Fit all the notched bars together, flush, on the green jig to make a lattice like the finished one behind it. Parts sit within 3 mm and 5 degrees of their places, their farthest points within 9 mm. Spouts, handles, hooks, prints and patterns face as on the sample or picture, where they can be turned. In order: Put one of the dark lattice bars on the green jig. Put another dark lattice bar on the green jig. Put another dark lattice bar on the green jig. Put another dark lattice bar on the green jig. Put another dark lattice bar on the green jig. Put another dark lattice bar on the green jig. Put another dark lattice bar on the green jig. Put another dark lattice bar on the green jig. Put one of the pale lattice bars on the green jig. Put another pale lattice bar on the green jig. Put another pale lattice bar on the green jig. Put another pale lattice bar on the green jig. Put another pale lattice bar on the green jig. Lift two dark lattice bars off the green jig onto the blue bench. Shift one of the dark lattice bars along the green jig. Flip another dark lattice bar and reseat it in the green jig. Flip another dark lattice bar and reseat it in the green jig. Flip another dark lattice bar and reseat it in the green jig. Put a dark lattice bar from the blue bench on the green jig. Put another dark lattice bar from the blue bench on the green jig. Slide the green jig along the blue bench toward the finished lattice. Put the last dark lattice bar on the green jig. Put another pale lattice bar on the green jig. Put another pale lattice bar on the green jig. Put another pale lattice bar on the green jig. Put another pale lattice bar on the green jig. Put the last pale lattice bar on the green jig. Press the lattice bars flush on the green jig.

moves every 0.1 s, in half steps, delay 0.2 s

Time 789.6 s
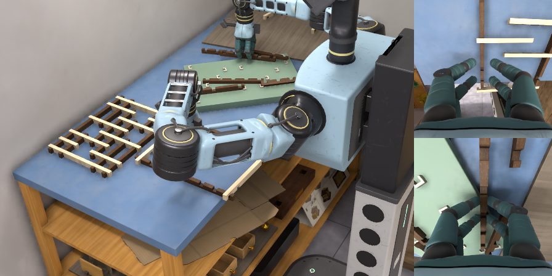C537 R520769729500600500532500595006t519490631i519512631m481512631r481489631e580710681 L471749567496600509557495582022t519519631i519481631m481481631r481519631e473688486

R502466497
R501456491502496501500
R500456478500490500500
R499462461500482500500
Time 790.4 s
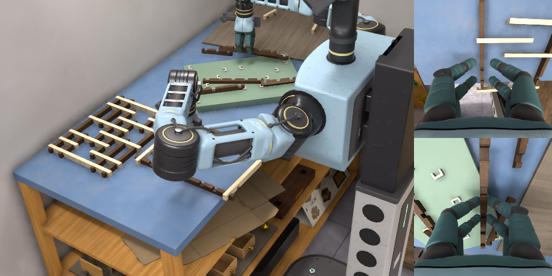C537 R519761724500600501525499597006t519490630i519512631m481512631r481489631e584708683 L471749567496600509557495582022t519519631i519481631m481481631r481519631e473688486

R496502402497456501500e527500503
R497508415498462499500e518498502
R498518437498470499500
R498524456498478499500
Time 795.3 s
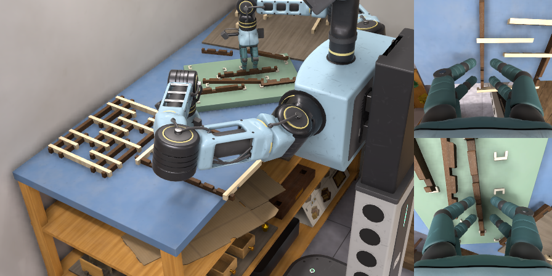C537 R522763704502600500496500600025t519479631i519521631m481521631r481480631e594708684 L471749567496600509557495582022t519519631i519481631m481481631r481519631e473688486

R578498574499550497500
R575500572499550497500
R568500565500548496500
R558500554500546496500
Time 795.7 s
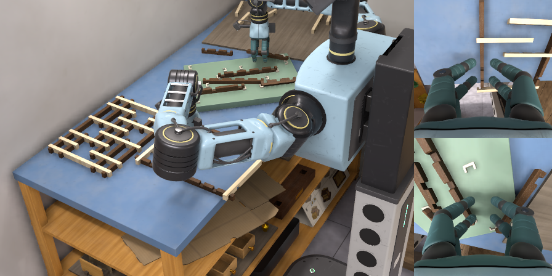C537 R533763715503600499522501598026t519479631i519521631m481521631r481479631e601708684 L471749567496600509557495582022t519519631i519481631m481481631r481519631e473688486

R549498546499542497500
R538498534501534498500
R527498524501524498500
R517498514501516498500
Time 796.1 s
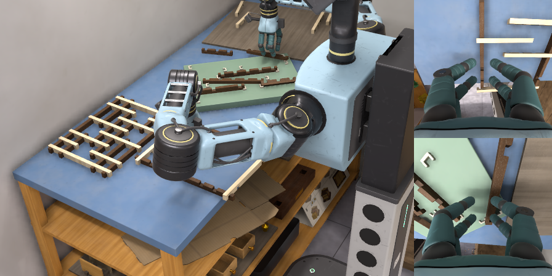C537 R542763723504600497545501589026t519479631i519521631m481521631r481479631e604707684 L471749567496600509557495582022t519519631i519481631m481481631r481519631e473688486

R512498508
hold
hold
hold
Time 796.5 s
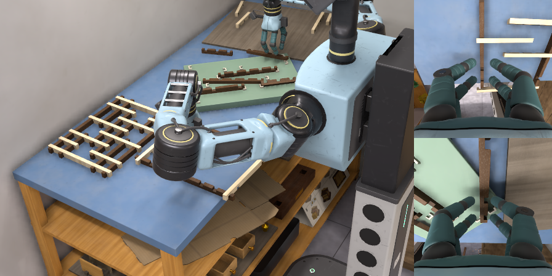C537 R545763726505600497553500585026t519479631i519521631m481521631r481479631e605707684 L471749567496600509557495582022t519519631i519481631m481481631r481519631e473688486

hold
R497506501
R491514504500502500500
R487520506
R486522507
R490524505502502501500
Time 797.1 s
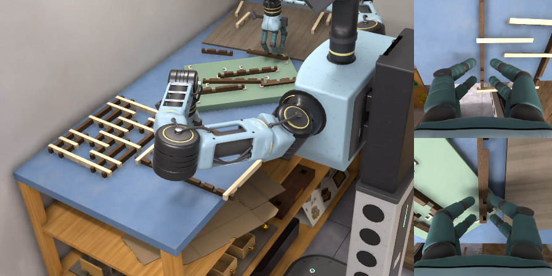C537 R545763727505600497554500584026t519479631i519521631m481521631r481479631e605707684 L471749567496600509557495582022t519519631i519481631m481481631r481519631e473688486

R496524502
R498522499
R501518498
hold
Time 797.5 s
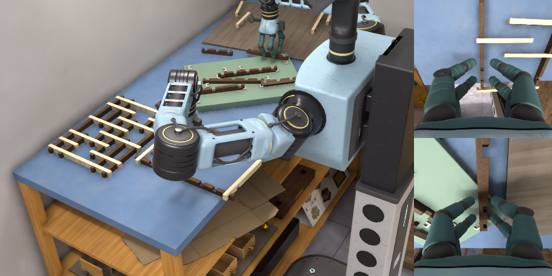C537 R543767728505600497555500584026t519479631i519521631m481521631r481479631e602709684 L471749567496600509557495582022t519519631i519481631m481481631r481519631e473688486

hold
hold
Rt500505500i500495500m500494500r500505500
hold
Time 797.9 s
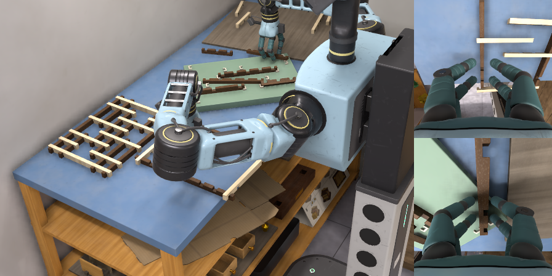C537 R543769728504600497555500584025t519480631i519521631m481521631r481479631e602709684 L471749567496600509557495582022t519519631i519481631m481481631r481519631e473688486

Rt500505500i500495500r500505500
Rt500505500i500495500m500494500r500505500
Rt500505500i500495500m500494500r500503500
Rt500505500i500499500m500499500r500501500
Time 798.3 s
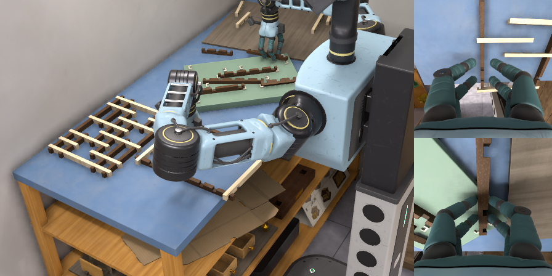C537 R543769728504600497555500584017t519483631i519517631m481516631r481483631e602709684 L471749567496600509557495582022t519519631i519481631m481481631r481519631e473688486

Rt500505498i500493497m500492497r500508497
Rt500509496i500486494m500485493r500516494
Rt500513494i500479490m500479489r500522490
R503494499m500480490
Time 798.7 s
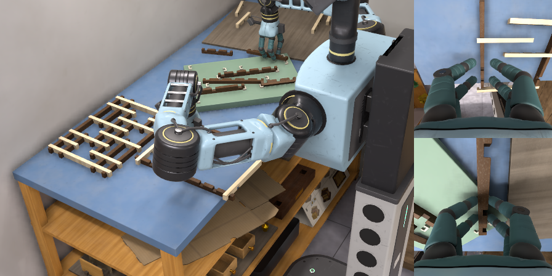C537 R543769728504600497555500584014t519485631i519515631m481514632r481484632e602709684 L471749567496600509557495582022t519519631i519481631m481481631r481519631e473688486

R503482499t500512495
R501458498i500481492m500481491
R500432496
R496410483497500501500
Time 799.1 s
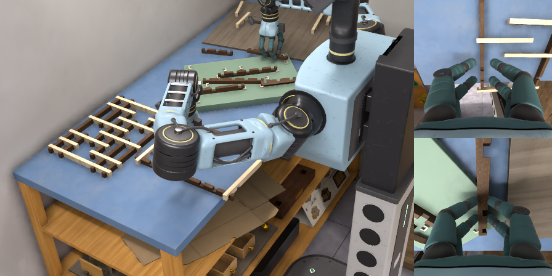C537 R543768728504600497555500584012t519486631i519514631m481513631r481485631e602709684 L471749567496600509557495582022t519519631i519481631m481481631r481519631e473688486

R490394467493500503500
R483392442490500505500
R474394419486500510500
R465406395484502511500
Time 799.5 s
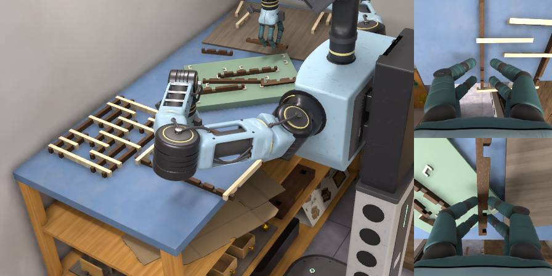C537 R542755725503600496555502584012t519486631i519514631m481513631r481485631e603706684 L471749567496600509557495582022t519519631i519481631m481481631r481519631e473688486

R460422377481502514500e516482501
R455444367479502515500
R454462361476502515500
R453478358475500517500
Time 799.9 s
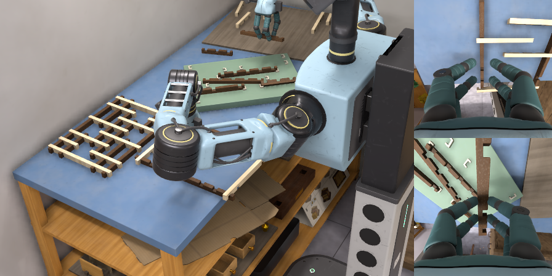C537 R536741710497599488555511583012t519486631i519514631m481513631r481485631e605703684 L471749567496600509557495582022t519519631i519481631m481481631r481519631e473688486

R453490358475500517500
R453496358475500517500
R453498358475502517500 L503498499
R452500356475502517500 L503490507504500498500
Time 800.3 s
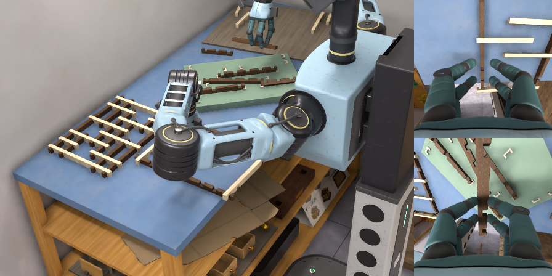C537 R528737688488597477553526581012t519486631i519514631m481513631r481485631e607702684 L471749567496600509557495582022t519519631i519481631m481481631r481519631e473688486

R452500356475502517500 L505478515509500494500
R452500356475502517500 L508458531515500488500
R451500357475502517500e477508502 L514440549522500481500
R451500357475502517500 L519426574528502475500
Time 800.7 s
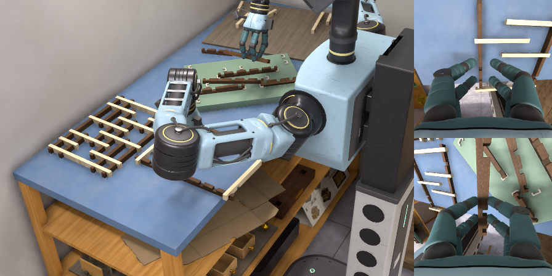C537 R521737666480592466551539576012t519486631i519514631m481513631r481485631e606704684 L471748569498599511557492582022t519519631i519481631m481481631r481519631e473688486

R453500358476500518500 L523422593532502473500
R453500358476500518500 L527432605536502470500
R455502359476500518500 L529444614536502470500e481488552
R456500365476502518500 L531462615538502470500e482496555
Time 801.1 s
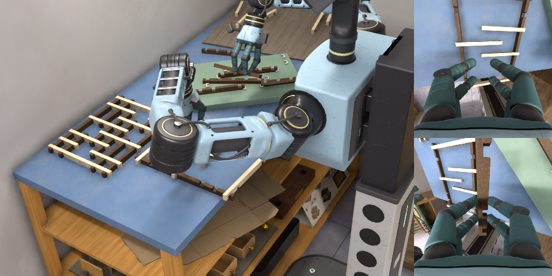C537 R512737645472585456548552571012t519486631i519514631m481513631r481485631e602706684 L474737580510596525555474579022t519519631i519481631m481481631r481519631e472686489

R459500374478502517500 L529476611538502470500
R464500389480502513500 L526488600538500470500
R469500407482500513500 L524496589536500470500
R477500428486500510500 L520500572532500473500
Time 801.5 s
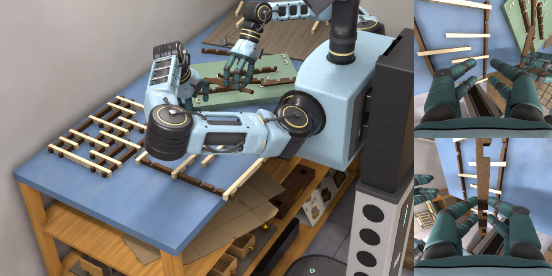C537 R505738625464577447543564564012t519486631i519514631m481513631r481485631e594709684 L479731598525587542550451572022t519519631i519481631m481481631r481519631e469684498

R486500448 L515502557528500478500
R492498469 L514502542522500483500
R496498481496500502500 L508502529516500489500
L506500516
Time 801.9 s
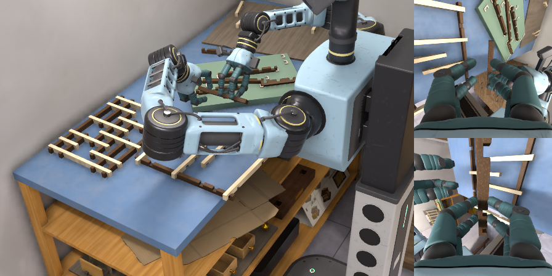C537 R501738614461572442540570560012t519486631i519514631m481513631r481485631e588712683 L482730610537575555542434562022t519519631i519481631m481481631r481519631e466688503

R500500496
L503500502501500498500
hold
hold
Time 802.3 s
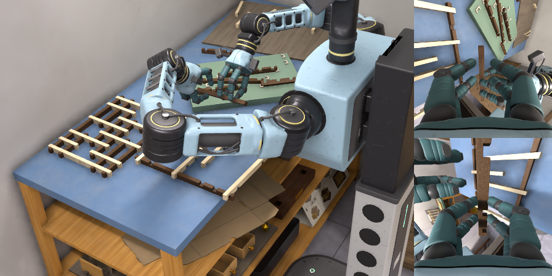C537 R501737612461571441540571559012t519486631i519514631m481513631r481485631e587712683 L482730613540570559540429558022t519519631i519481631m481481631r481519631e466691504

hold
hold
hold
L500500496
R502500501
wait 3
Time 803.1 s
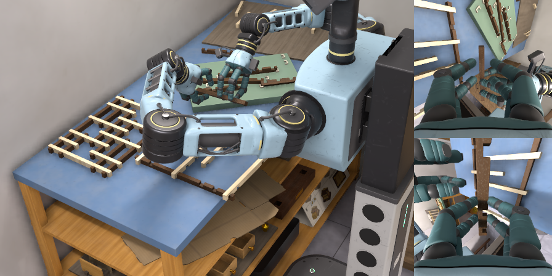C537 R501738612461571441540571559012t519486631i519514631m481513631r481485631e587712683 L482730613540570559539429558022t519519631i519481631m481481631r481519631e465691504

L506510509498500499500
L511522516497502498500
L517532525
L520536527
L520532525498500499500
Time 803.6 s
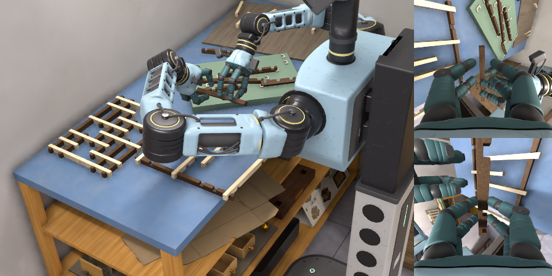C537 R501738612461571441540571559012t519486631i519514631m481513631r481485631e587712683 L483732614540571558539429559022t519519631i519481631m481481631r481519631e465691505

L517526518
hold
L507508504
hold
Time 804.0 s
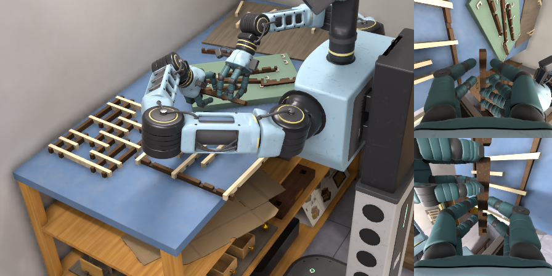C537 R501738612461571441540571559012t519486631i519514631m481513631r481485631e587712683 L486737618541571557539430560022t519519631i519481631m481481631r481519631e464693510

Lt500496501i500506500m500505500r500495500
hold
Lt500496500m500505500r500495500
Lt500494500i500506500m500505500r500495500
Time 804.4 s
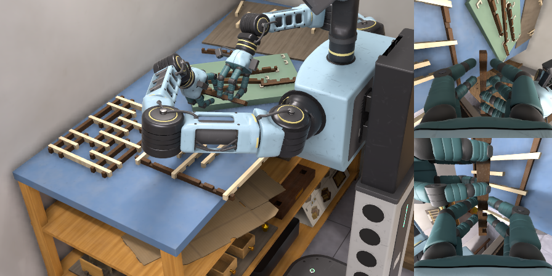C537 R501738612461571441540571559012t519486631i519514631m481513631r481485631e587712683 L486738619541571557539430560021t519519631i519482631m481482631r481519631e464693511

Lt500494500i500506500m500505500r500495500
Lt500495500i500506500m500505500r500495500
Lt500499499i500503499m500502499r500498499
Lt500494497i500510495m500509496r500491496
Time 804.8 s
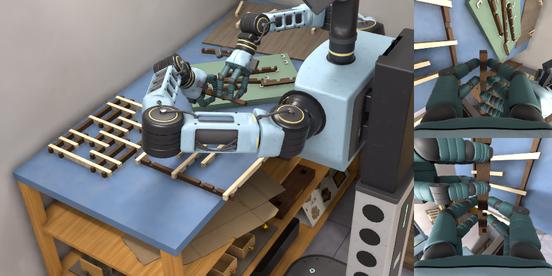C537 R501738612461571441540571559012t519486631i519514631m481513631r481485631e587712683 L486738619541571557539430560009t519513631i519488632m481487631r481513631e464693511

Lt500489495i500517491m500516492r500484492
Lt500487494i500521489m500519490r500480490
Rt500509497i500486494m500486494r500516493 Li500520490
Rt500503499i500495498m500495498r500506498 Lm500518491
